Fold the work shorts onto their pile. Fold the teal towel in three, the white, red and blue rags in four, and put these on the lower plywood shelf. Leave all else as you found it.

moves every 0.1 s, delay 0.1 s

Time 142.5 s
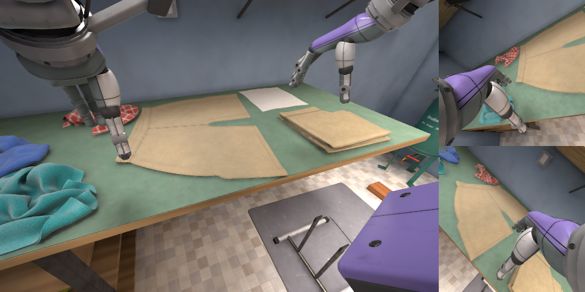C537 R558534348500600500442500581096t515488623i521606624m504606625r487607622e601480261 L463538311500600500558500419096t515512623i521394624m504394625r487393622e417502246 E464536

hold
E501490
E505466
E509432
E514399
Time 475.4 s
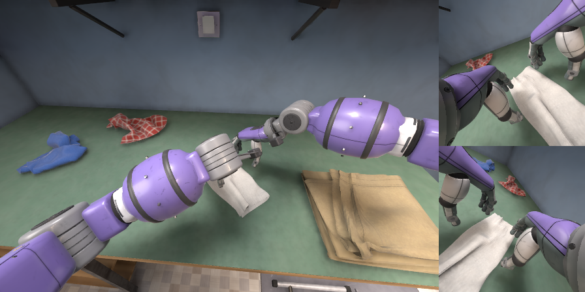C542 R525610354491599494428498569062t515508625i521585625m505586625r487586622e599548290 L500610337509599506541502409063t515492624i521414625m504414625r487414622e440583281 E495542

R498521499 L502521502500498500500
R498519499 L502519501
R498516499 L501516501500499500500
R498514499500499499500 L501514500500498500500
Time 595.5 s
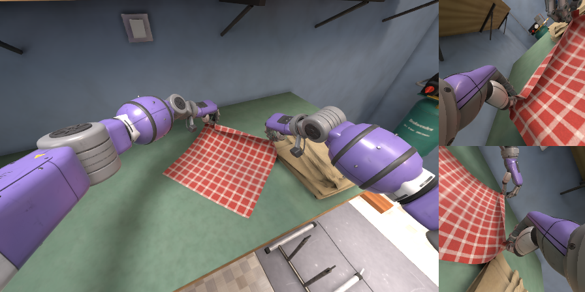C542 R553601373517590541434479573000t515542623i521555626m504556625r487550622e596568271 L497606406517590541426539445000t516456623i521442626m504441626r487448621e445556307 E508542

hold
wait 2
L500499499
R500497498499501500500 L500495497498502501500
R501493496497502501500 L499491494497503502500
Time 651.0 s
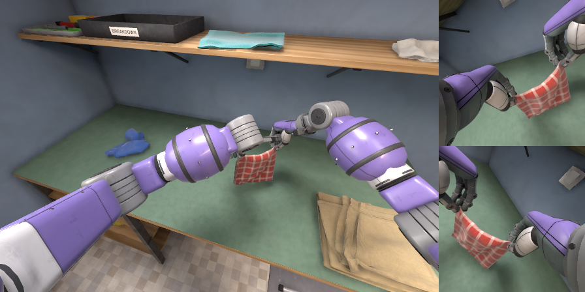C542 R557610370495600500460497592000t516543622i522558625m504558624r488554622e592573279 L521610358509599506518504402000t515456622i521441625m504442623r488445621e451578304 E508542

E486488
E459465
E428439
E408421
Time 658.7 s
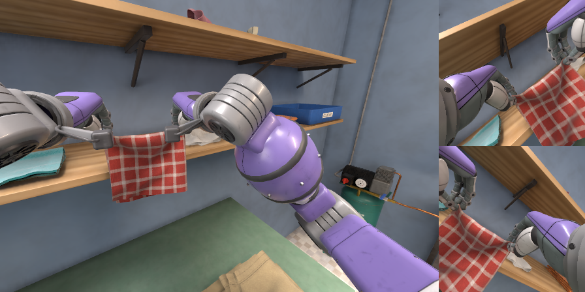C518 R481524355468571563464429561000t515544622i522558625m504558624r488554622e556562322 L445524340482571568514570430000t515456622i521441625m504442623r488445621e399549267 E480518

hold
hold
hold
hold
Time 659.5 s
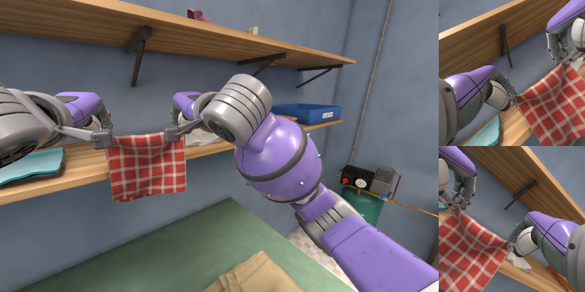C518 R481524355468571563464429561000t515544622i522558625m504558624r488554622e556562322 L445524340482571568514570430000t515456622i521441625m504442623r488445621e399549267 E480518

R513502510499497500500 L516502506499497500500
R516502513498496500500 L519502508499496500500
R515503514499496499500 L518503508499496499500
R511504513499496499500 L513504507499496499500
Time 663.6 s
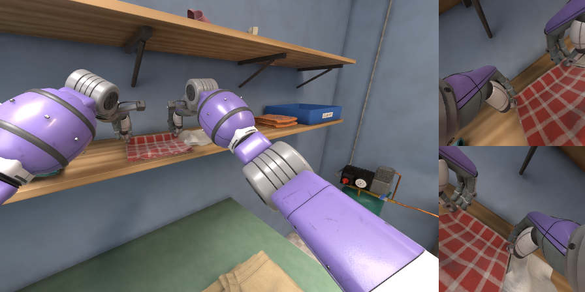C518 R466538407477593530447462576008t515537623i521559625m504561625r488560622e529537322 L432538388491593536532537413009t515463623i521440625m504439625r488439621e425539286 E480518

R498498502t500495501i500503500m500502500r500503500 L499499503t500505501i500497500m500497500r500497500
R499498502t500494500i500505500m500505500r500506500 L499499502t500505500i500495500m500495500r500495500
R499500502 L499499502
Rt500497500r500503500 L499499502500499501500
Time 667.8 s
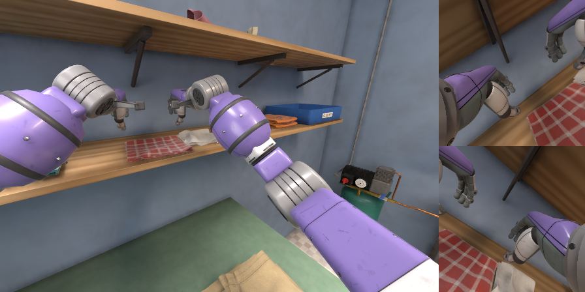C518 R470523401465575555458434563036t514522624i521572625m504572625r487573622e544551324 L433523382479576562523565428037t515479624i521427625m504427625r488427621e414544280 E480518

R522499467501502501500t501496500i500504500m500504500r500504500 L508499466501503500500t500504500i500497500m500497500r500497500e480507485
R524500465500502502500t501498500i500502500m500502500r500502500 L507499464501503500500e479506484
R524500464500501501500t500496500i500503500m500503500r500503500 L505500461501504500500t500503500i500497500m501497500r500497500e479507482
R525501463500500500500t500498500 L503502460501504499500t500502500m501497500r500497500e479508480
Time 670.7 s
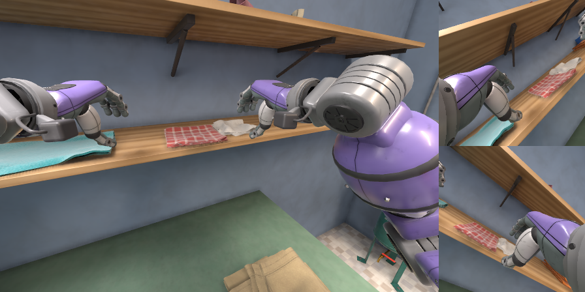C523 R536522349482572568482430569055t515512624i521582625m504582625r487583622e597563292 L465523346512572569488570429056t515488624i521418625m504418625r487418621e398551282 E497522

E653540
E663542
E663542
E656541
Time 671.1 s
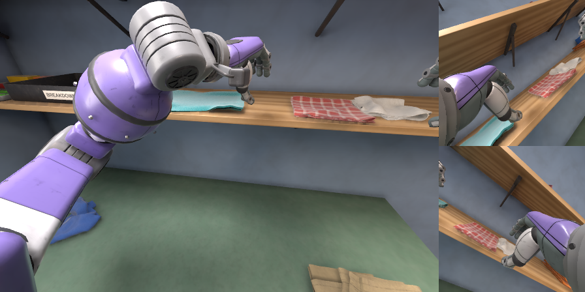C533 R602519303528572564529430566055t515512624i521582625m504582625r487583622e615559220 L545519345552572546446570452056t515488624i521418625m504418625r487418621e452548336 E535532

E640537
E618531
E589523
E555514
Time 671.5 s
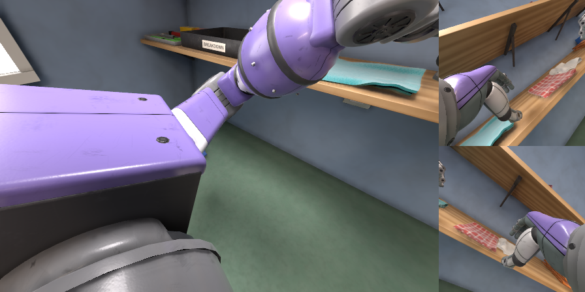C541 R625516242557572540559430541055t515512624i521582625m504582625r487583622e593557165 L598517307568572513429570487056t515488624i521418625m504418625r487418621e514545347 E567541

hold
hold
hold
hold
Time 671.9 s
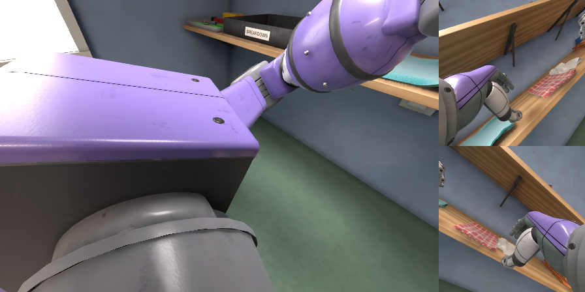C542 R626516230561572535562430536055t515512624i521582625m504582625r487583622e586556156 L605516298569572506429570493056t515488624i521418625m504418625r487418621e525545346 E572542

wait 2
E499500
E488500
E464500
E431500
E398500
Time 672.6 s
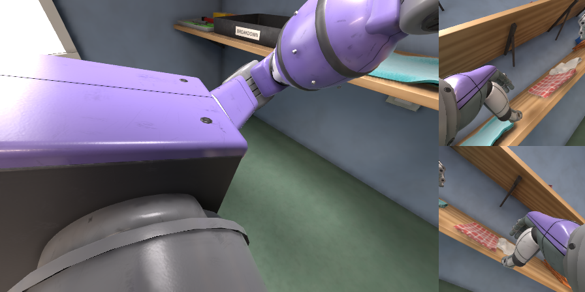C542 R625516245556572542558430543055t515512624i521582625m504582625r487583622e595556167 L596516309568572515430570485056t515488624i521418625m504418625r487418621e511545348 E565542

E371500
E355500
E351500
E359500
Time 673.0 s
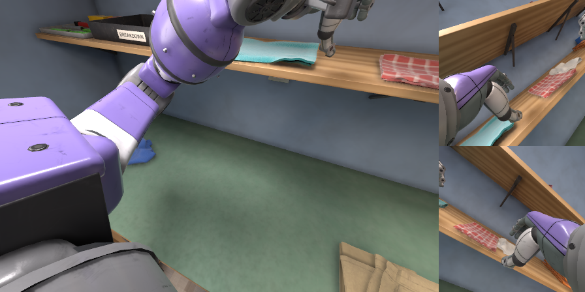C542 R598516309524572565525430567055t515512624i521582625m504582625r487583622e615556228 L539516348549572549449570449056t515488624i521418625m504418625r487418621e447545334 E532542

E379500
E410500
E446500
hold
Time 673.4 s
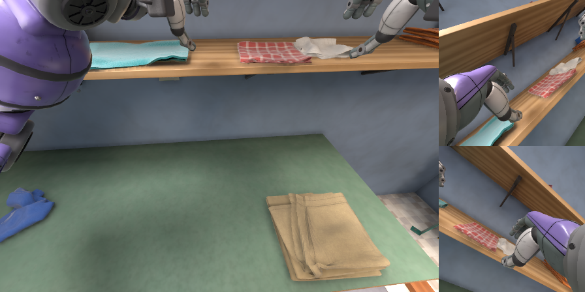C542 R558516342496572570496430571055t515512624i521582625m504582625r487583622e607556274 L488516353525572565474570433056t515488624i521418625m504418625r487418621e410545303 E508542

hold
hold
hold
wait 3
B499502503
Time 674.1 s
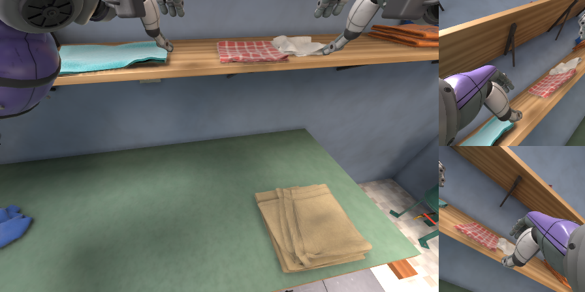C542 R552516345492572569492430571055t515512624i521582625m504582625r487583622e604556280 L481516352521572566478570432056t515488624i521418625m504418625r487418621e406545297 E505542

B499505507
B498509512
R498500500 B497514517
L498500500 B496518522
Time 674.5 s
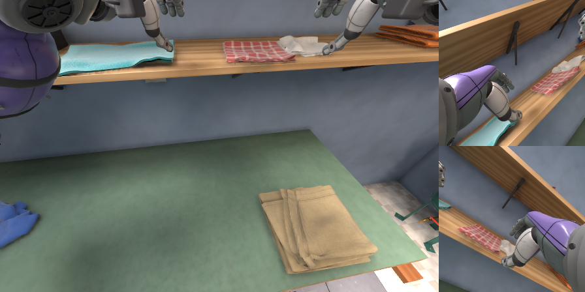C542 R552516345491572569492430571055t515512624i521582625m504582625r487583622e604556280 L481516352521572566478570432056t515488624i521418625m504418625r487418621e405545297 E505542

B496521526
B495523530
B494526534
B493529538
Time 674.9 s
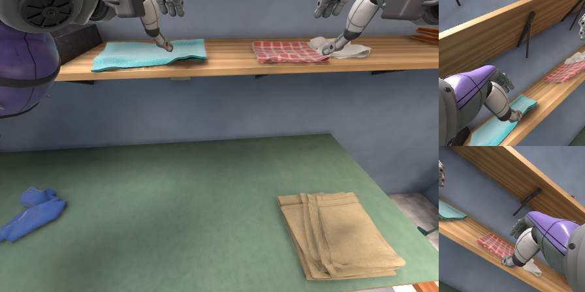C542 R552516345492572569491430571055t515512624i521582625m504582625r487583622e606556278 L481516351521572566478570432056t515488624i521418625m504418625r487418621e408545298 E505542

B492532541
B492534543
B492536546
B491537549
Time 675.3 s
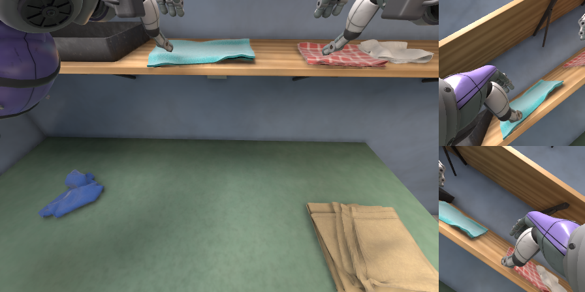C542 R552516345492572569492430571055t515512624i521582625m504582625r487583622e604556280 L481516351521572566478570432056t515488624i521418625m504418625r487418621e406545297 E505542

B490537549
B490538549
B491539550
B491538550
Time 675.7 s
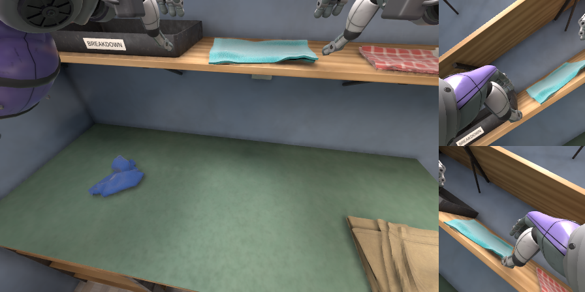C542 R552516345492572569492430571055t515512624i521582625m504582625r487583622e604556280 L481516352521572566478570432056t515488624i521418625m504418625r487418621e406545297 E505542

B491538550
B491538549
B491536546
B491534544
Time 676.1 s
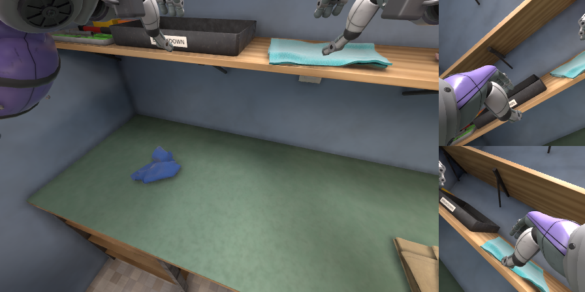C542 R552516345492572569491430571055t515512624i521582625m504582625r487583622e607556278 L481516351521572566478570432056t515488624i521418625m504418625r487418621e409545299 E505542

B492532542
B493530539
B494527535
B495524532
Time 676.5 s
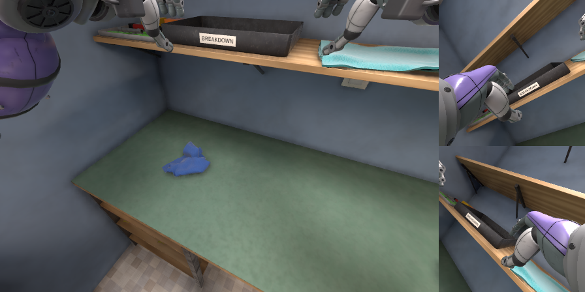C542 R552516345492572569491430571055t515512624i521582625m504582625r487583622e605556280 L481516351521572566478570432056t515488624i521418625m504418625r487418621e406545297 E505542

B495521528
B496518523
B497514517
B498510513
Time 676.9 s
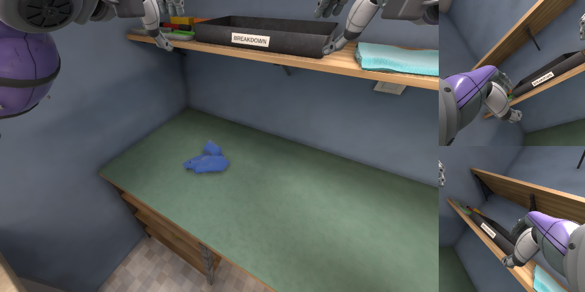C542 R552516345492572569491430571055t515512624i521582625m504582625r487583622e605556280 L481516352521572566478570432056t515488624i521418625m504418625r487418621e406545297 E505542

B499507509
hold
hold
hold
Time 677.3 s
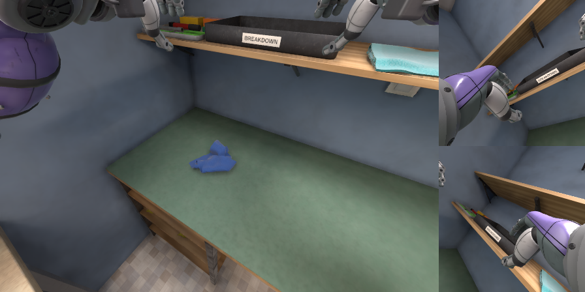C542 R552516345492572569491430571055t515512624i521582625m504582625r487583622e605556280 L481516352521572566478570432056t515488624i521418625m504418625r487418621e406545297 E505542

hold
hold
hold
R493508505498498499500 L496509506498502501500
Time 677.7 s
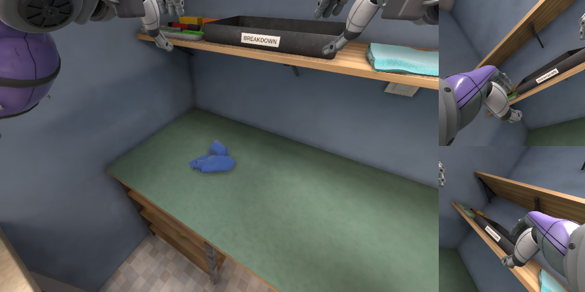C542 R552516345492572569492430571055t515512624i521582625m504582625r487583622e604556280 L481516352521572566478570432056t515488624i521418625m504418625r487418621e406545297 E505542

R487517510495496499500 L492519511495504502500
R482521513493495499500 L488525515494505502500
R481522514493495498500 L488525515494506502500
R481523515493495498500 L488525516494506503500
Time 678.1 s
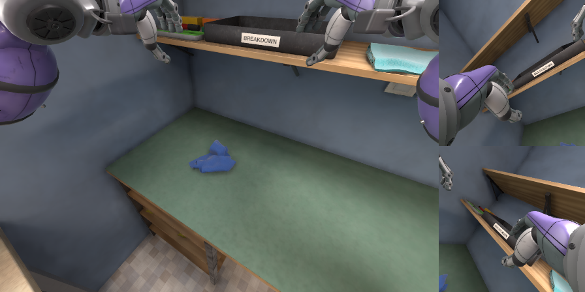C542 R546523349489577563486436576055t515512624i521582625m504582625r487583622e602558281 L478524356523577560472564429056t515488624i521418625m504418625r487418621e402548293 E505542

R480525517493495498500 L488527517493507503500
R478526518492494498500 L487529519492507503500
R476527520491493498500 L485530521492507504500
R475529521491493498500 L485530522492508504500
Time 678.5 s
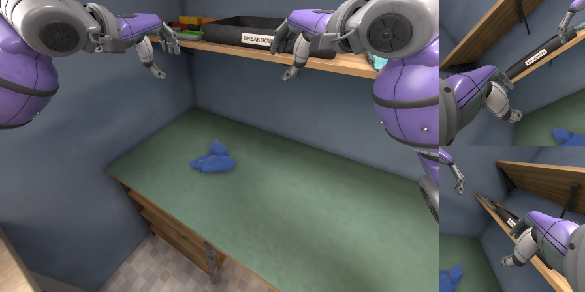C542 R537534356487584553478446581055t515512624i521582625m504582625r487583622e596560285 L473536363524584549462555425056t515488624i521418625m504418625r487418621e398551289 E505542

R474530523491493498500t500501500i500499500r500499500 L485530523492509504500t500498500i500501500r500501500
R473531524490494497500m500499500 L484531523492509505500t500499500m500501500
R472530525490494495500t500502500i500498500m500498500r500498500 L485531524493510506500t500498500i500502500m500502500r500502500
R473528525491494495500t500505500i500498500 L485528524494510505500t500495500i500503500
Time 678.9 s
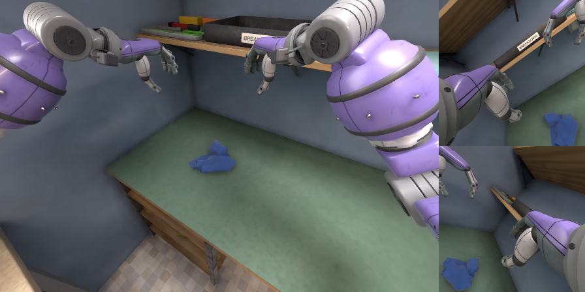C542 R524549367487592536466461586054t515512624i521581626m504581625r487582622e585561292 L466551374523591534446541426054t515487624i521419625m504419625r488419621e399552289 E505542

R473529526491494496500t500502500i500498500m500498500r500498500 L486528523494510505500t500498500i500502500m500502500r500502500
R475528526491495496500t500504500i500498500 L486526523495509506500t500496500i500502500m500501500
R477526525492495495500t501508499i500494499m500497499r500498500 L487524522495509506500t501492500i500505500m500503500r500502500
R477524524492495496500t500502500i500499500m500499500 L488523521495508505500t500499500i500501500m500501500
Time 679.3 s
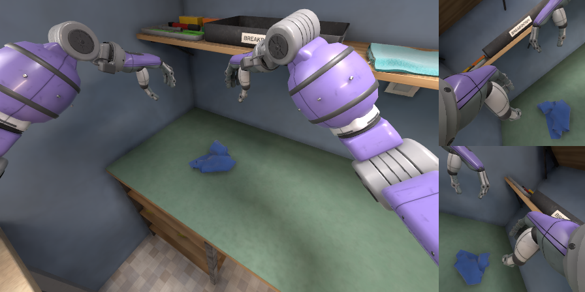C542 R515560376490597524458474587048t515516624i521579625m504580625r487580622e576559297 L460561382521595524435532431048t515484624i521421625m504420625r488420621e404553293 E505542

R479522523493496497500t500506500i500496500m500497500r500498500 L489521520496507505500t500494500i500504500m500503500r500502500
R481520522493496497500t500497500i500501500m500499500 L489518518496507505500t500504500i500499500m500501500
R483518521494496497500m500498500r500498500 L490515517496507504500t500502500i500501500m499500500r500502500
R483517519495496497500i500501500 L491515516496506504500i500499500m500501500r500501500
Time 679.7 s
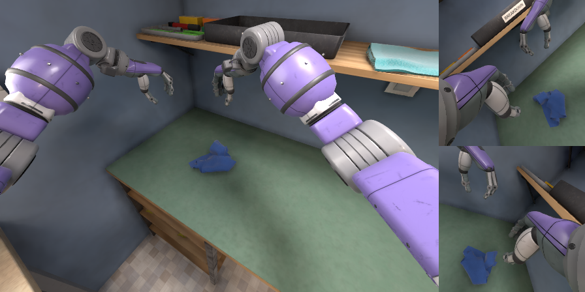C542 R506569385494599512451487586041t515520624i521576625m504577625r487578622e562554302 L456570390517597515426523437042t515481624i521424625m504423625r488422621e412551300 E505542

R484516518495497497500 L492514514497505504500
R491509511e480483503 L495508508498503502500
hold
hold
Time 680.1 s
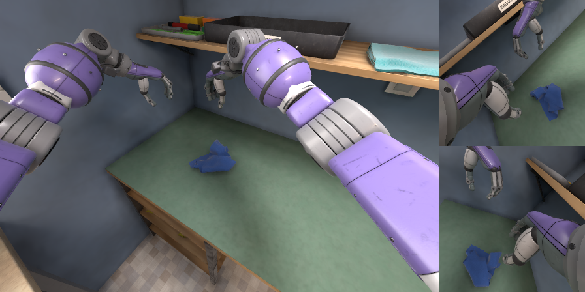C542 R501575391497600506448493585044t515517624i521576625m504576625r487577622e550546304 L453575395515598510421518442044t515482624i521424625m504424625r488423621e422547307 E505542

R501500499500500500500
hold
hold
hold
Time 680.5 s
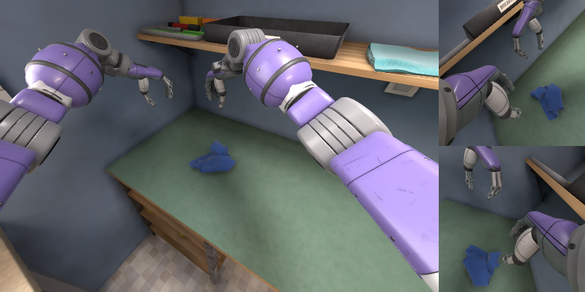C542 R502575391497600506448493585044t515517624i521576625m504576625r487577622e550546305 L453575395514598510421517441044t515482624i521424625m504424625r488423621e422547307 E505542

R501500500 L500500501
R501501501
hold
hold
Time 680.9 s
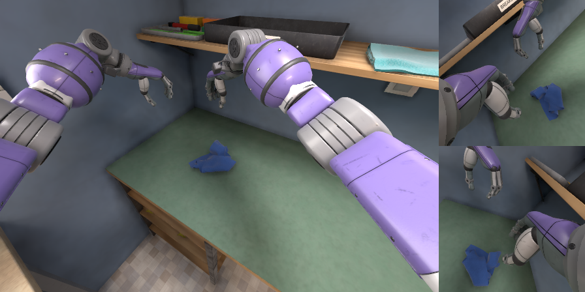C542 R502575391497600506448493585044t515517624i521576625m504576625r487577622e550546305 L453575395514598510421517441044t515482624i521424625m504424625r488423621e422546307 E505542

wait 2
R500503500 L501503500
R500510500499500500500e502513504 L501510501499500500500e497512502
R500518501e505525508 L500518501e494523504
R500524501498500500500e508535511 L499525501498500501500e490534506
